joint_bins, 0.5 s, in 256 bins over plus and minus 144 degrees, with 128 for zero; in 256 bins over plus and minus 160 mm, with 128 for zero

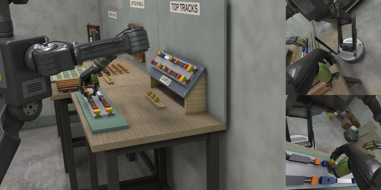R joints 100 44 -108 112 129 -60 -72, 342 -87 69, 1 2 -100, -57 82 1, 25, tips 15 26 125, 23 66 125, 6 67 126, -10 44 55, -22 42 50. L joints 87 62 -91 86 124 -97 -106, 403 321 65, 0 0 -100, 66 75 0, 30, tips 15 -24 124, 24 -69 125, 6 -70 125, -10 -40 66, -21 -39 60. Torso joints 382. Base. Camera -781 -1276 516, 75 59 -28, 60 -80 -6

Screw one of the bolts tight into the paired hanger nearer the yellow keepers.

125 114 132 117 129 103 97 83 128 128 128 129 129 128 128 128 127 128 126 135 129 125 134 128 128 128 128 128 128 128 81 128 128 128 128 128 128 128 128 128 128 128 128 128 128 128 129 128 128 128
